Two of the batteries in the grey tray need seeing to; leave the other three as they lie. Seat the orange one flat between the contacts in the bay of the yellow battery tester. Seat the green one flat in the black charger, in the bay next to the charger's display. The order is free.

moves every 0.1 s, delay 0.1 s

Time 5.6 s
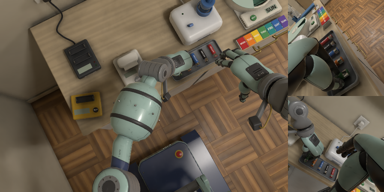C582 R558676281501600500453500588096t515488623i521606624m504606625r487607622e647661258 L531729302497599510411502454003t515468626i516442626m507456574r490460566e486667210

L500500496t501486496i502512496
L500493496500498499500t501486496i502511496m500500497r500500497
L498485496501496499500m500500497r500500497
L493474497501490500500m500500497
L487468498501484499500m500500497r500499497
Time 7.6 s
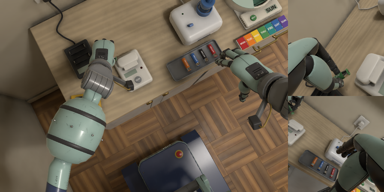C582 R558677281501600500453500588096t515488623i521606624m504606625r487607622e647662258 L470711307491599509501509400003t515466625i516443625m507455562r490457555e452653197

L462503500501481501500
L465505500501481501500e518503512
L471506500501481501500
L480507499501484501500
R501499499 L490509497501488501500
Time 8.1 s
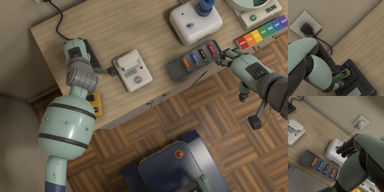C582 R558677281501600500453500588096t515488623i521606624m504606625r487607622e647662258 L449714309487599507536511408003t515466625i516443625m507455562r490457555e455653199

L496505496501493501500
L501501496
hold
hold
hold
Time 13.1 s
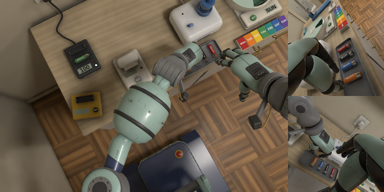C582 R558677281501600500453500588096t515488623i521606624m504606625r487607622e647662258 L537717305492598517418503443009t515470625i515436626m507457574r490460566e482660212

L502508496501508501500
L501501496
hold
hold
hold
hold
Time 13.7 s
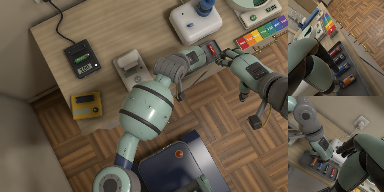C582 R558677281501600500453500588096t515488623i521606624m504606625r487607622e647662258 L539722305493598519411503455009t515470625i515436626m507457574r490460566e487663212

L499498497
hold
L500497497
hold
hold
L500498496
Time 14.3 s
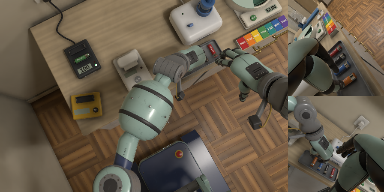C582 R558677281501600500453500588096t515488623i521606624m504606625r487607622e647662258 L539721305493598519411503455009t515470625i515436626m507457574r490460566e487663212

L500501496
L499507497500499501500
L500511498
L500511497500499500500
L500509496
L500506496
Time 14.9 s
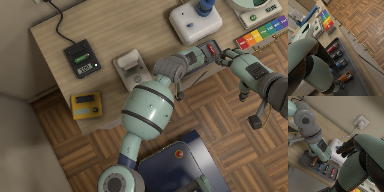C582 R558677281501600500453500588096t515488623i521606624m504606625r487607622e647662258 L538726305493598518411502454009t515470625i515436626m507457574r490460566e489665212

L500504496t500495500i500505500
L500501496t500493500i500506500
L500499495i501507500
L500498495t500497499i500503499
Lt501494498i501507498
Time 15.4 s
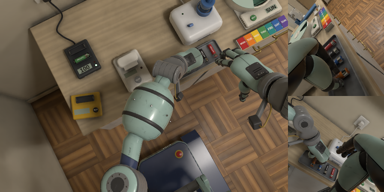C582 R558677281501600500453500588096t515488623i521606624m504606625r487607622e647662258 L538729305493598518411502454003t514466625i515440626m506457574r490460566e490667211

Lt502490496i502511496m500500497r500500497
Lt502487496i502513496
Lm500500497r500500497
Lm500500497r500500497
L501498495m500500497
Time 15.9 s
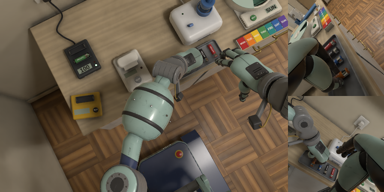C582 R558677281501600500453500588096t515488623i521606624m504606625r487607622e647662258 L538729305493598518411502454001t515465624i516442626m507457571r490460563e490667211

Lm500500497r500500497
hold
Lm500500497r500499497
hold
Lm500500497r500499498
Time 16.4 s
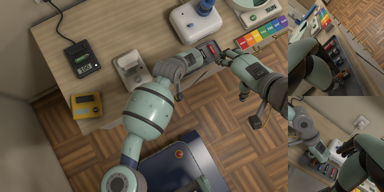C582 R558677281501600500453500588096t515488623i521606624m504606625r487607622e647662258 L538729305493598518411502454001t515465624i516442626m507456566r490459558e490667211

L499491495500499501500e506493503
L498481495500497501500
L491470495500492500500m500499498r500499499
L483465491500487500500
L472468488500484500500
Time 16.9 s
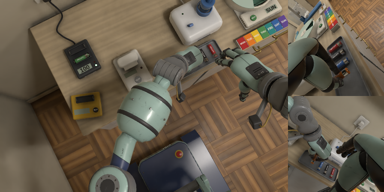C582 R559677281501600500453500588096t515488623i521606624m504606625r487607622e647662258 L535721304491598517416502446002t515465624i516442626m507456563r490458556e484662212

L463475485500483500500
L457484483500483500500e464488485
L455491481499484501500
L454495481499484501500
L454498481499484500500
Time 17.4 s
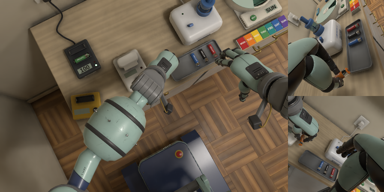C582 R558677281501600500453500588096t515488623i521606624m504606625r487607622e647661258 L513711297485598514437502423002t515465624i516442626m507455562r490457556e461652204

L453500481499484500500
L454500482499484500500e479500482
L454499482499484500500e481498483
L454499482499484501500e483499483
L454500482499484501500
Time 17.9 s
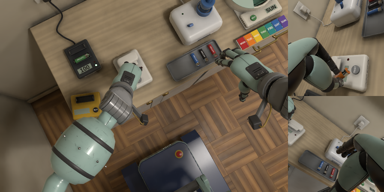C582 R558677281501600500453501588096t515488623i521606624m504606625r487607622e647662258 L486711287482598508464501407002t515465624i516442626m507455562r490457556e445651191

L453499482500484500500
L453501481499483500500
L454503482499483500500
L459506484499484501500e494503490
L465510486499485501500e498504496
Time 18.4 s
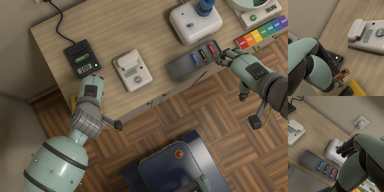C582 R558677281501600500453500588096t515488623i521606624m504606625r487607622e647662258 L460712278481598502495501400002t515465624i516442626m507455562r490457556e434651178

L476512491500486501500
L487513494500489500500
L495508496500494500500
hold
hold
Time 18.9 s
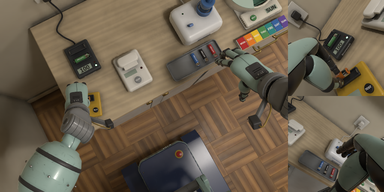C582 R558677281501600500453500588096t515488623i521606624m504606625r487607622e647662258 L450718275481598497514500401002t515465624i516442626m507455562r490457556e432654174

hold
L501499499
hold
L501502499
L502505500
L502507501
L502507501
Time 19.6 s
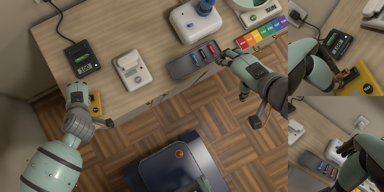C582 R558677281501600500453500588096t515488623i521606624m504606625r487607622e647662258 L451720275480598497514500401002t515465624i516442626m507455562r490457556e433654174

L502507500
L501507499
L501506498
L501505498t502491497i502510496
L501503498t501496499i501504499
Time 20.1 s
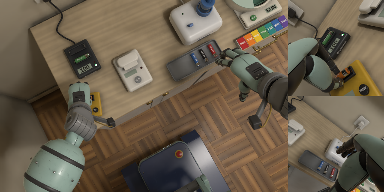C582 R558677281501600500453500588096t515488623i521606624m504606625r487607622e647662258 L451724276480598497514500401002t515465624i516442626m507455562r490457556e434657175

L501501498t499500500i500499500
Lt499500500
Lt500500499i500499500
Lt500501500i499499500
Lt500502500i499497500
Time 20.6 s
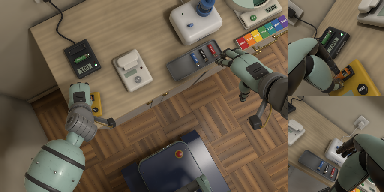C582 R558677281501600500453500588096t515488623i521606624m504606625r487607622e647662258 L451724276480598498514500401005t515468624i516441626m507455562r490457556e434657175

Lt500504500i499493500m500500502r500501502
Lm500501507r500501505
L501495499t501501500m500501505r500502506
L501487499i500501500m500502505r500502506
L501476497t500502500i500499500m500502504r500501505
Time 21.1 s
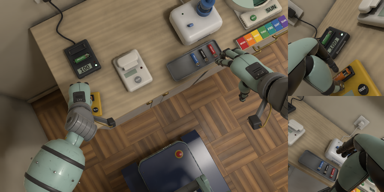C582 R558677281501600500453500588096t515488623i521606624m504606625r487607622e647662258 L451723276480598497514500401011t515471625i515434626m507457568r490459562e434657175

L502468494t500505500i500496500e500485506
L502463490t500505500m499500502
L503461485m499499502r500500501
L503466482
L504475480
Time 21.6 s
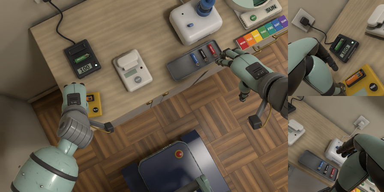C582 R558677281501600500453500588096t515488623i521606624m504606625r487607622e647662258 L452705271480598498514501401017t515476625i515430626m506458573r490460566e430648172

L503486484m500499501
L502494492m500499501
Lm500499501
hold
hold
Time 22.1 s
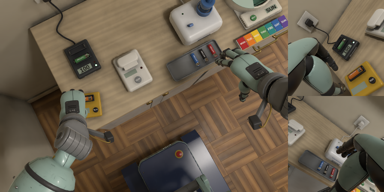C582 R558677281501600500453500588096t515488623i521606624m504606625r487607622e647662258 L452700266480598498514500401018t515476625i515430626m506457574r490460566e428645167

hold
hold
hold
hold
hold
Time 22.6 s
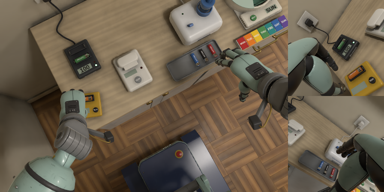C582 R558677281501600500453500588096t515488623i521606624m504606625r487607622e647662258 L452700266480598497514500401018t515476625i515430626m506457574r490460566e428645167

hold
hold
hold
hold
hold
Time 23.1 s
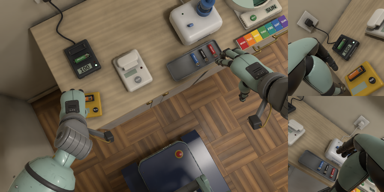C582 R558677281501600500453500588096t515488623i521606624m504606625r487607622e647662258 L452700266480598497514500401018t515476625i515430626m506457574r490460566e428645167

done
